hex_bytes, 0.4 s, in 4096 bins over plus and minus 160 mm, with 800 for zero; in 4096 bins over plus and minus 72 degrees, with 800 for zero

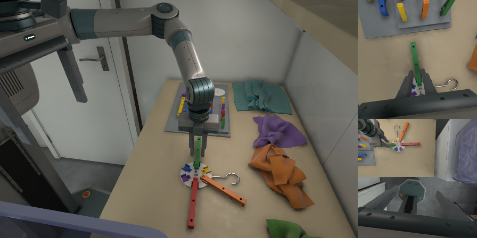R -252 234 322, 0 100 0, -32 0 -95, 128. L 54 556 504, 0 100 -1, 99 0 -14, 28. Base. Camera 592, -2 62 79, 100 3 0

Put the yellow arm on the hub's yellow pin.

801805801800800800000BC969F7267FD806814D43800800800
